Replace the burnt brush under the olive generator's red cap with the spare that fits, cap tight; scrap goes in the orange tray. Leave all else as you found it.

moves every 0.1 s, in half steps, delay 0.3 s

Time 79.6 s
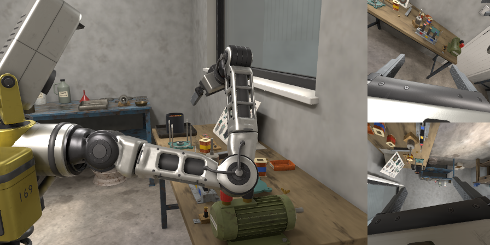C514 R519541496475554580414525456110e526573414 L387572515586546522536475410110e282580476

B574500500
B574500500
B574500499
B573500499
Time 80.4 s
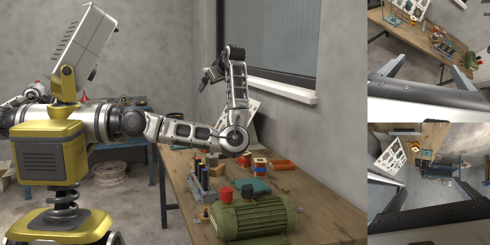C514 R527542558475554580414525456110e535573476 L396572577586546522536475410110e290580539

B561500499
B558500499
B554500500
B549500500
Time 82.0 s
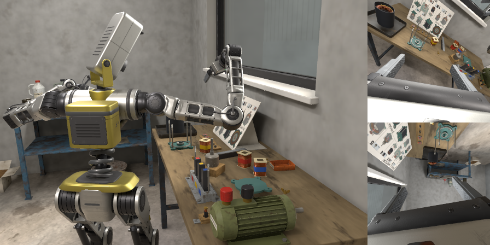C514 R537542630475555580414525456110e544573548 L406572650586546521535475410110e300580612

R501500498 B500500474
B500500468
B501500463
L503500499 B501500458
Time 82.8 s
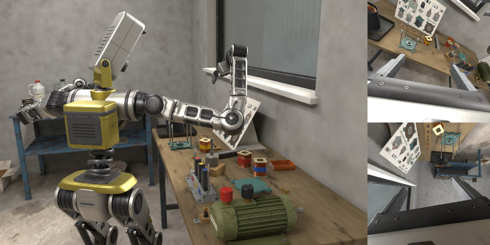C514 R547542611487554583408525469110e542573529 L420572650589546509522475406110e310580628

B500500434
B500500431
B500500428
B500500425
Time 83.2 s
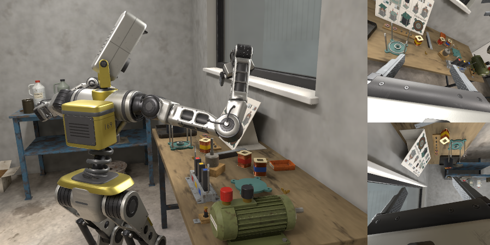C514 R554542588501554584404525485110e536573508 L436572648589546493506475403110e323580645

R500500498 B500500422
B500500419
B500500417
B500500416
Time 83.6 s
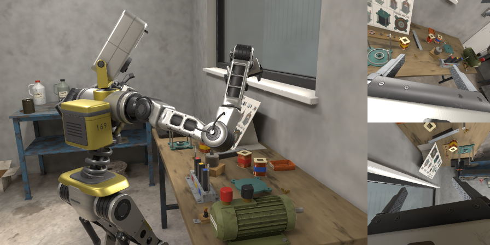C514 R558541557519554582403525506110e523573484 L455572642585546475485475404110e345580663

B500500415
B500500414
B500500413
B500500414
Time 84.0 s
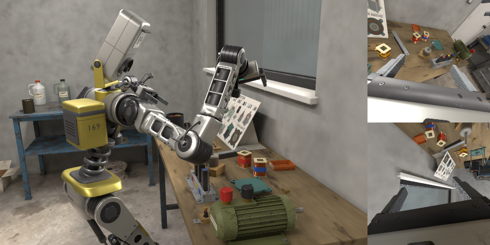C514 R554541522539554574408525530110e501573460 L475572629576546454462475411110e373580677

B500500414
B500500415
B500500416
B500500418
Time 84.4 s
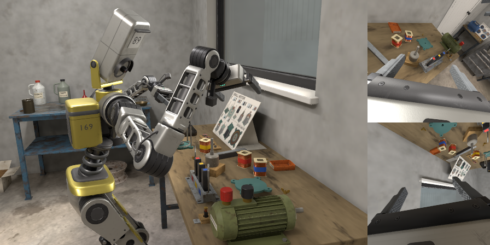C514 R540541487557554562419525553110e474573441 L492572611562546436440475424110e406580684

B500500420
B500500423
B500500426
B500500429
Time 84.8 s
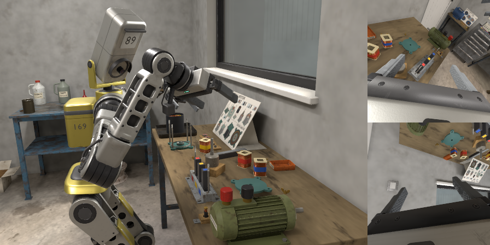C514 R519541458570554546435525571110e443573430 L503572590544546423423475441110e438580682

B500500432
B500500436
B500500441
R502500501 B500500445
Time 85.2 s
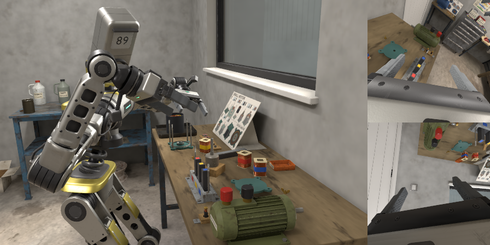C514 R495541437579554529452525584110e414573427 L509572570526546415412475460110e466580674

B500500449
B500500454
B500500460
B500500466
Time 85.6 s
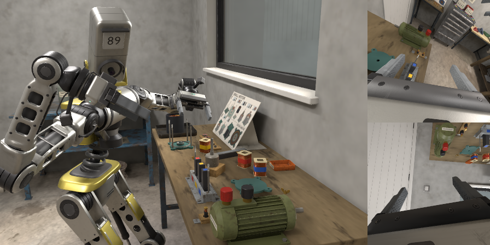C514 R472541425583554514468525592110e391573429 L510572552510546412406475477110e486580663

R502500501 B500500471
B500500476
L501500503 B500500482
R502500501 B500500488
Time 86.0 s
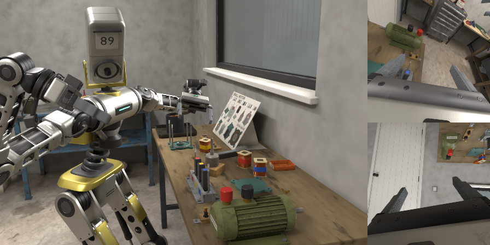C514 R455541419584554504480525595110e375573433 L509572541499546411404475489110e499580653

B500500494
hold
hold
E503500
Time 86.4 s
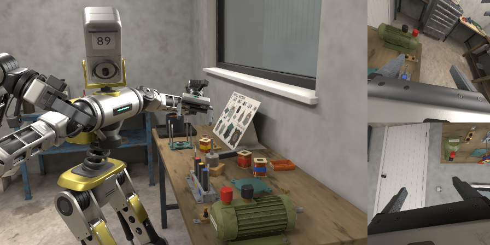C514 R448542417584554499485525596110e368573436 L508572536494546411403475494110e504580648

E520502
E550506
E584509
E612512
E627514
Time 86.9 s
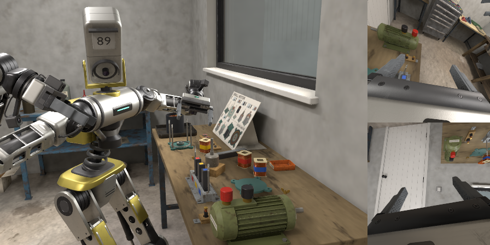C514 R447542417584554499486525596110e368573436 L508572535493546411403475495110e505580648

E626514
E608512
E576508
hold
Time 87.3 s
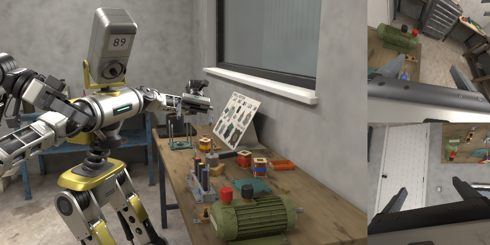C514 R447542417584554499486525596110e368573436 L508572535493546411403475495110e505580648

hold
hold
hold
hold
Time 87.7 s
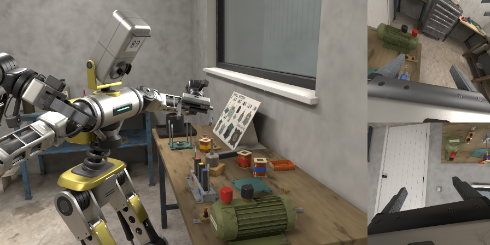C514 R447542417584554498486525596110e368573436 L508572535493546411403475495110e505580648

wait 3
Re513510496
hold
Re519512493
Re522514491
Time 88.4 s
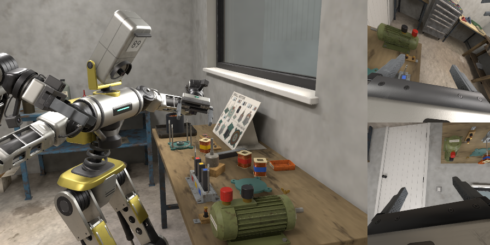C514 R447542417584554498486525596110e368573436 L508572535493546411403475495110e505580648

Re522510491
Re523510493
Re528514493
Re528514493
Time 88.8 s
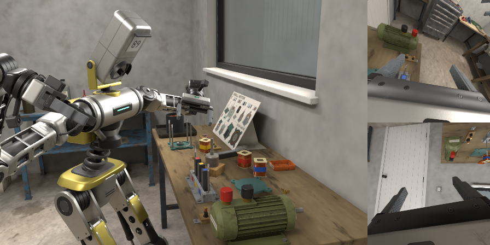C514 R447542417584554498486525596110e372576434 L508572535493546411403475495110e505580648

Re528512493
Re534514492
Re534510492
hold
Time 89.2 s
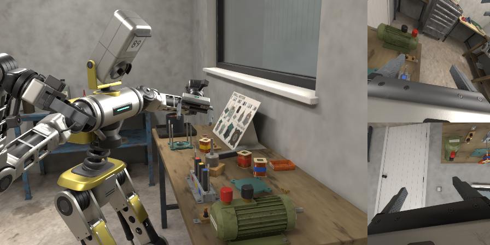C514 R447541417584554498486525596110e377578433 L508572535493546411403475495110e505580648

Re513504498
hold
hold
R503502501500500500460
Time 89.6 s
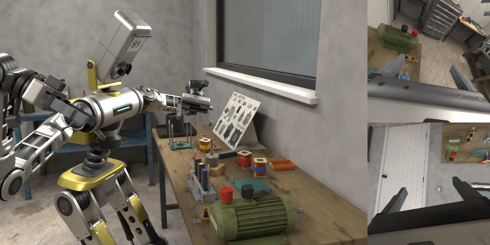C514 R447541417584554498486525596110e383580431 L508572535493546411403475495110e505580648

R512506505500500500460e490500503
R527514514501500502460e482502504
R545524525501502502484e491506504
R566534535
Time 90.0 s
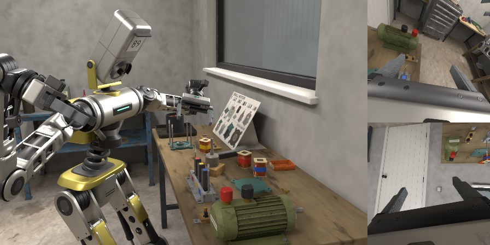C514 R448542417584554499486525596099e384581431 L508572535493546411403475495110e505580648

R578542542501502502500
R582544545
R584544544501500502500
R584544544502500504500
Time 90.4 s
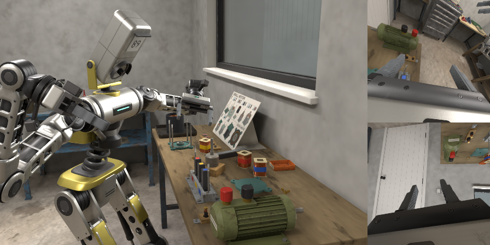C514 R457547422583555498486524596054e383582432 L508572535493546411403475495110e505580648

R584546544502502504500e510470488
R584546544e537488489
R585544543500502500500e566512490
R586542545501502502500e586526494
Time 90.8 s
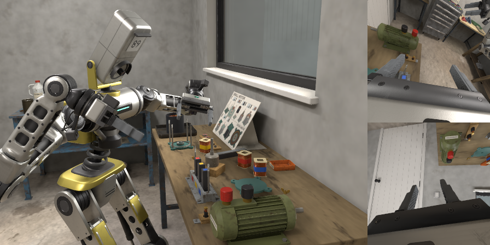C514 R475556431582557498486523596054e383579431 L508572535493546411403475495110e505580648

R587544547502502504500e596532500
R584544546502502504500e598532510
R584546544502504508500
R581548543504508513500
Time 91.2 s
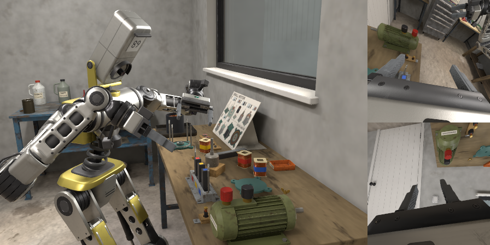C514 R493566441581559497487522597054e395580429 L508572535493546411403475494110e505580648

R573550540507512519500
R563548534508516525500
R548540526510518529500
R532532520510518529500
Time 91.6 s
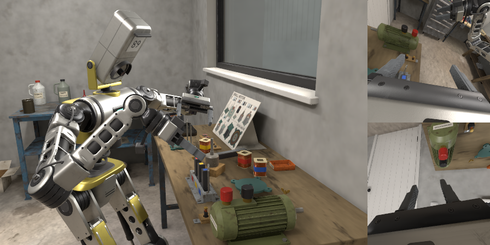C514 R511576450576564496489519598054e417586432 L508572535493546411403475495110e505580648

R520528515510516529500
R514524511510516531500
R509520509510518531500e545472518
R504518507510518531500e537464513
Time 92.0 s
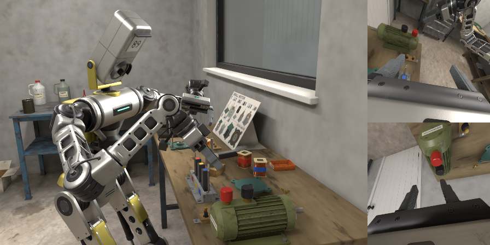C514 R522586456561579492499511599054e435585438 L508572535493546411403475495110e505580648

R503518505510518531500e532460511
R504518507510518529500e534460515
R504518507508516530500e533462517
R504520509510516531500e535462521
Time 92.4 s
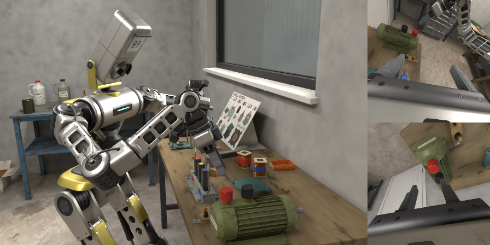C514 R524590458540591492510505599054e445579442 L508572535493546411403475495110e505580648

R507528510510518531500e535470527
R510536511510518529500e535478532
R510538511506512522500e530478525
R511530508504516513500e519478517
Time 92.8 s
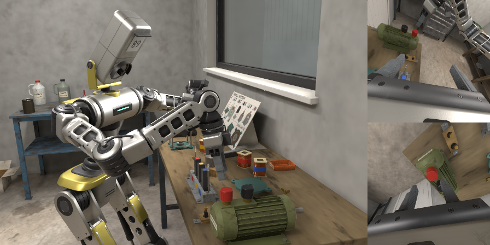C514 R525594460518598495522501598054e452571446 L508572535493546411403475495110e505580648

R506518504504546507500e508480507
R503506501501582502500
R500500500500598500500
R501500502500602500500
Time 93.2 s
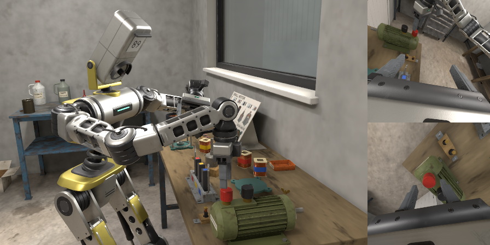C514 R527602462501600499533500594054e458566452 L508572535493546411403475495110e505580648

R500500500500604500500e499496498
R500500500500604500500
R500500500499602498500
R500502500500602500500
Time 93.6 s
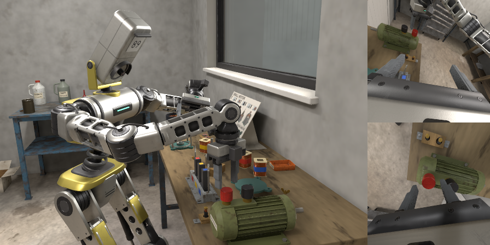C514 R528603462499600500585500553054e459565452 L508572535493546411403475495110e505580648

R500500500500602500500
R500500500500602500500
R500500500500602500500
R500500500500596500500
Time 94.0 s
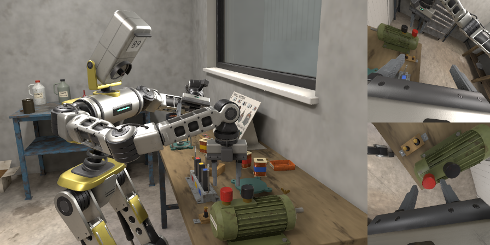C514 R528603462500600500598500480054e458565452 L508572535493546411403475495110e505580648

R500500500500562500500
hold
hold
hold
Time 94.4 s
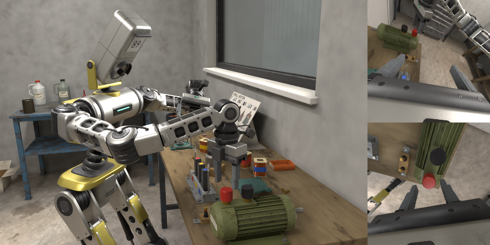C514 R528603462500600500559500419054e458566452 L508572535493546411403475495110e505580648

R500508500501500502496
R500518500
R500530500
R500536500
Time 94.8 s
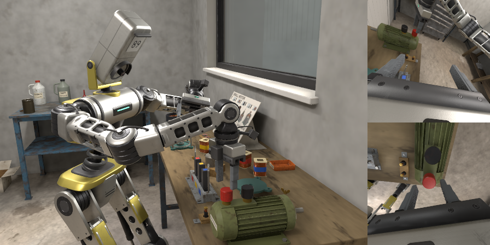C514 R528603462500600500551500414054e459567452 L508572535493546411403475495110e505580648

R500534500
R499524498
R499512498
hold
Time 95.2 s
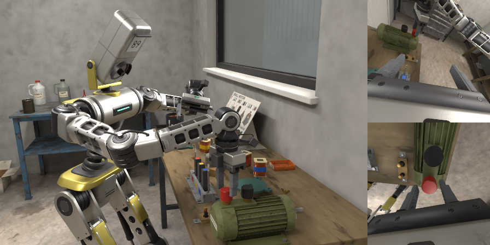C514 R528609462500600500551501414050e458569452 L508572535493546411403475495110e505580648

hold
R500500500500500500460
R500500500500500500460
R500500500500500500461
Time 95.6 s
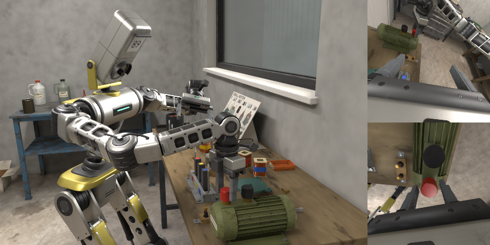C514 R527612462500600500551500414050e458571452 L508572535493546411403475495110e505580648

hold
R501500502500492500500
R501500502500454500500
R501500502500412500500
